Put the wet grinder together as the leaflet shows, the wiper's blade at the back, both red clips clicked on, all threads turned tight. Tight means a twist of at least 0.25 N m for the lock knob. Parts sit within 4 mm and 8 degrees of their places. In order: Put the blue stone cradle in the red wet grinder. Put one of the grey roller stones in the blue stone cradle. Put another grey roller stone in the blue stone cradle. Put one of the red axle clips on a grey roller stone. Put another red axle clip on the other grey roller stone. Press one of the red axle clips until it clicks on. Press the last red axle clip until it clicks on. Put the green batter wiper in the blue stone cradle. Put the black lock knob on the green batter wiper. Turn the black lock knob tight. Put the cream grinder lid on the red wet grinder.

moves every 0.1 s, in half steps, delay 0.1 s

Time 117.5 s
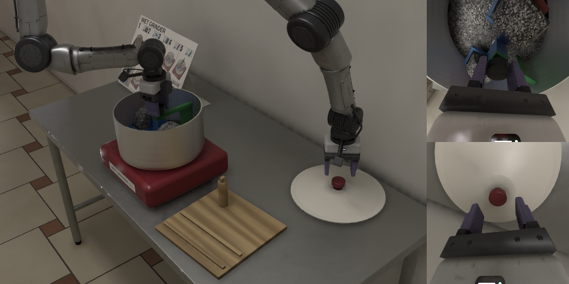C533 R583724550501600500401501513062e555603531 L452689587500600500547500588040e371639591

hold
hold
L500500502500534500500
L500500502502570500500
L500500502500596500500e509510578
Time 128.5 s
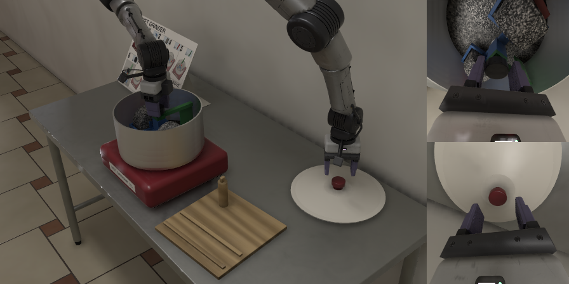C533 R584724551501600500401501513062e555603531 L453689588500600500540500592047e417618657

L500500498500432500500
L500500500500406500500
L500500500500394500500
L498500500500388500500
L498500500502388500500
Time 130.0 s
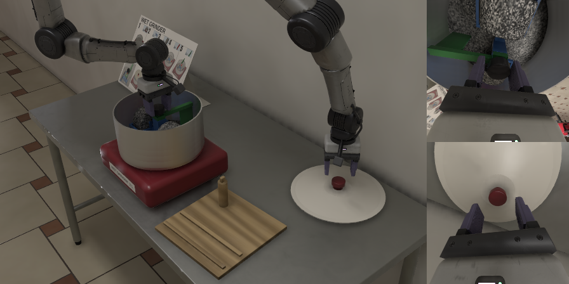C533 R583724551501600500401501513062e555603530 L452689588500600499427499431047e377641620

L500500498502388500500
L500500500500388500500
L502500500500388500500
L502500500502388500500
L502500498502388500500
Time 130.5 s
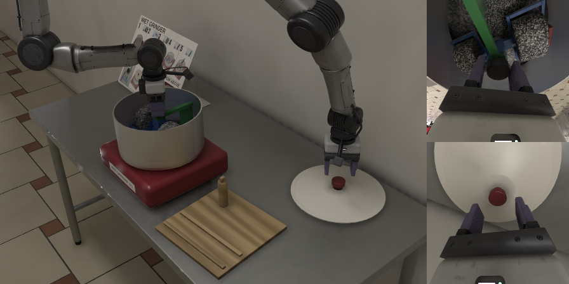C533 R583724551501600500401501513062e555603531 L452689588499600499520499402047e371640597

L502500500502388500500
L502498500502388500500e506474416
L500498500502388500500
L500500500500388500500
L500500500500388500500e520468428
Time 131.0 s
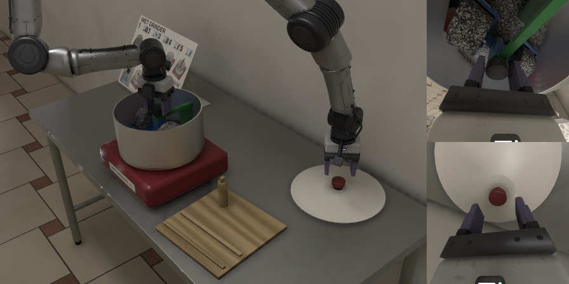C533 R583724551501600500401501513062e555603531 L452689588500600500594500465047e372634573

L502500500502388500500e521470442
L500498500502388500500e511482468
L500500498500388500500e503496491
L500500502502392500494e497502505
L502500502502408500500e497504507
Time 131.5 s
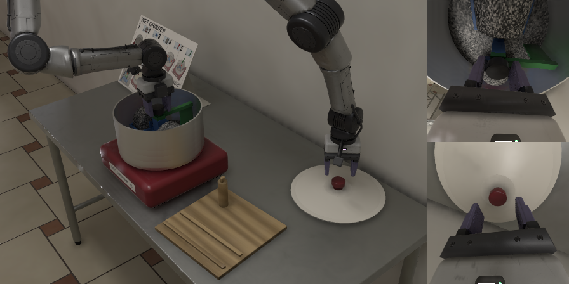C533 R583724551501600500401501513062e555603531 L452689587500600500580500560047e376628561

L502500498500430500500e503496493
L500500500500460500500
L500498500500484500494
hold
L500500502500502500494
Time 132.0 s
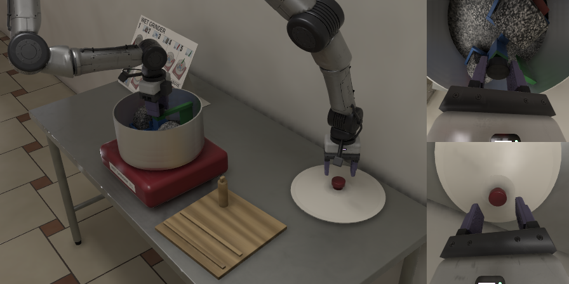C533 R583724550501600500401501513062e555603531 L452689587500600500547500588039e377627560

hold
hold
L500500502500534500500
L500500502500568500500e480528552
L502498502500594500500
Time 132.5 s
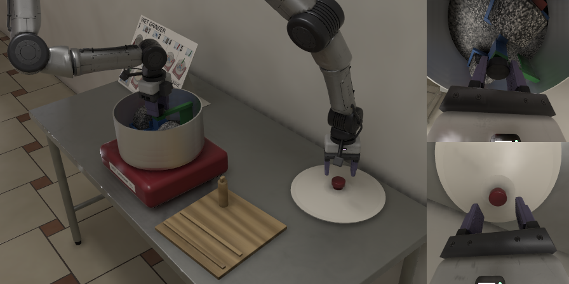C533 R583724550501600500401501513062e555603531 L452689587500600500560500580039e376628562

L502498502500606500500
L502498502500614500500e483534590
L502498502500616500500
L502498502500614500500e494526598
L502498502500614500500
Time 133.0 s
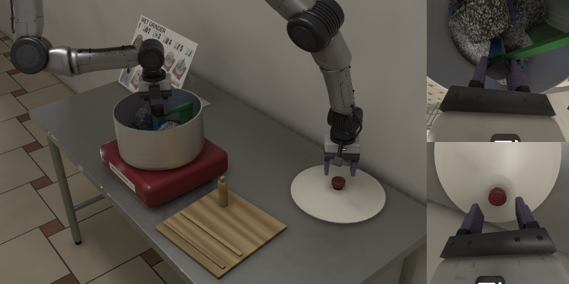C533 R583724550501600500401501513062e555603531 L452689587500600500600500497039e371637582

L502498502500614500500
L502498502500614500500
L502498502500614500500e520510594
L504498501500614500500
L504498501500614500500
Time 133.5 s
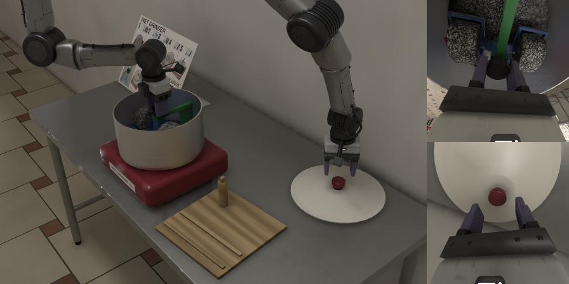C533 R583724551501600500401501513062e555603531 L452689587500600500550500414039e372641605

L504498501500614500500
L504498501500616500500e541490588
L504498501500616500500
L504498501500614500500
L504498501500614500500
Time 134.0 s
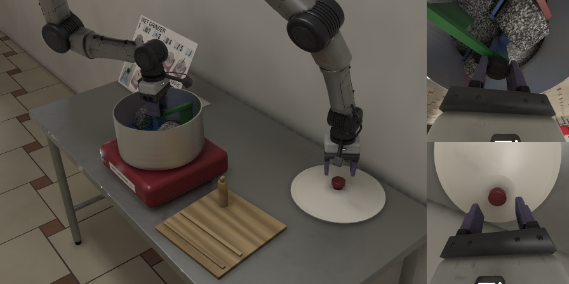C533 R583724551501600500401501513062e555603531 L452689587500600500453500412039e381639628

L504498499500614500500
L504498499500614500500
L504498499500614500500e568464564
L504498499500616500500
L502498500500616500500
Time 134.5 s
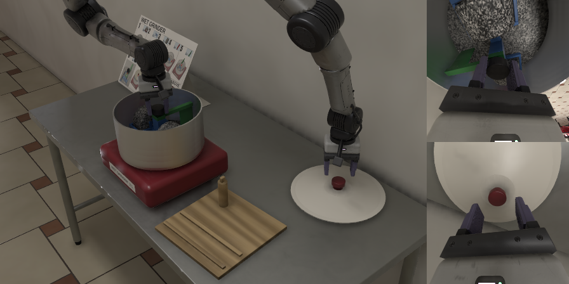C533 R583724551501600500401501513062e555603531 L452689587500600500400500493039e395633645

L502498500500614500500
L502498500500614500500
L502498500500614500500
L502498500500614500500e554462519
L502498500500614500500e526482508
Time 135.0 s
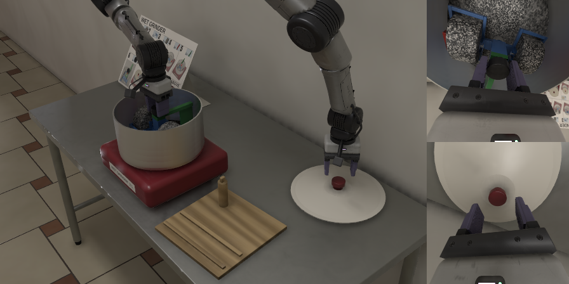C533 R583724551501600500401501513062e555603531 L452689587500600500441500581039e413621656

L502496500500614500500e509494503
L502496502500610500510e504498501
L502496502500594500508e498500500
L500496502500572500500e500500500
L500496502500540500500
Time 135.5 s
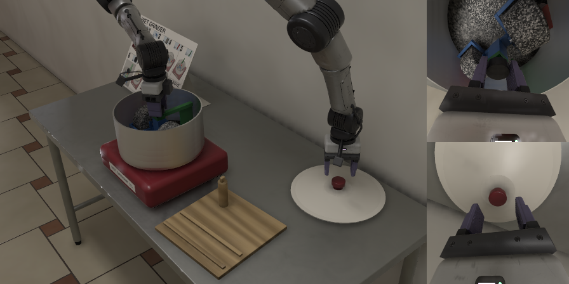C533 R583724550501600500401501513062e555603531 L452689587500600500523500597039e416619657

L500498502500508500500
L500500500500468500500
L500500498500432500500
L500500498500406500500
L500502498500394500500
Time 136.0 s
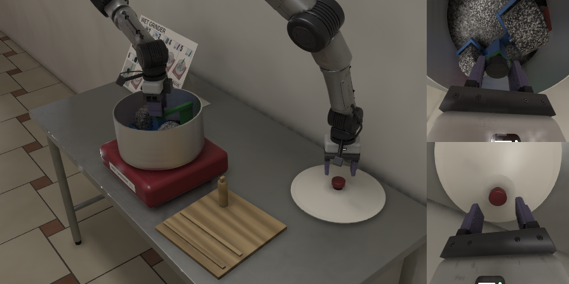C533 R583724551501600500401501513062e555603531 L453689587500600500509500600047e412622656

L500502500500390500500e426546458
L500500500502388500500
L498500500502386500500
L500500500500388500500
L500500500500388500500
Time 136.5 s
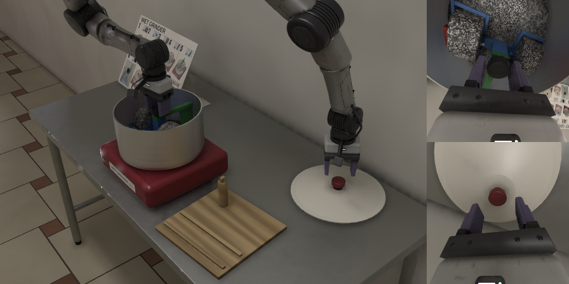C533 R583724551501600500401501513062e555603531 L452689587500600500421500561047e395633644

L500500500502388500500
L500502498502388500500
L500500498500388500500
L500500500500388500500
L500500500502388500500
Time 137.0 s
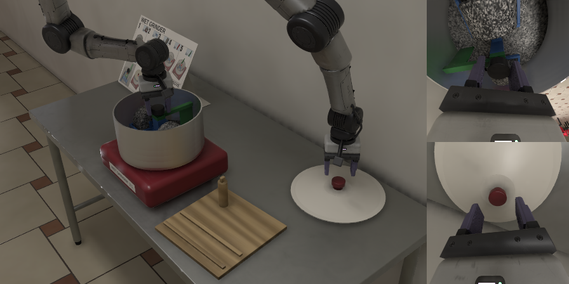C533 R583724551501600500401501513062e555603531 L452689587500600499406499465047e381639627

L500500500502388500500
L500500498502388500500
L500500500500388500500
L500500500500388500500
L502500500502388500500
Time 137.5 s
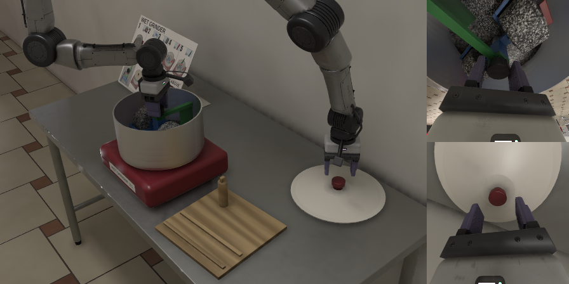C533 R583724550501600500401501513062e555603531 L452689588500600499480499402047e373641605

L502500498502388500500
L502500498502388500500
L500498500502388500500
L502498500502388500500
L502498500500388500500e514470416
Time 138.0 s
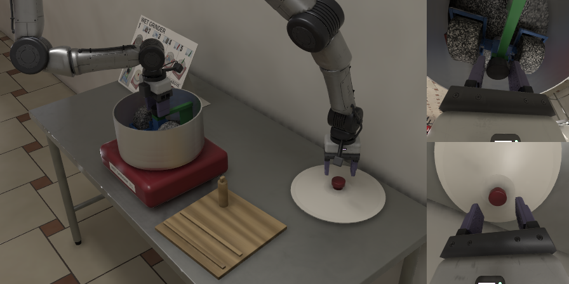C533 R583724551501600500401501513062e555603531 L452689588500600500572500431047e371637581

L502500500500388500500e516470426
L500500500502388500500e519470434
L500500500502388500500e517474446
L502498500502388500500e509484472
L502498500500388500500e504494489
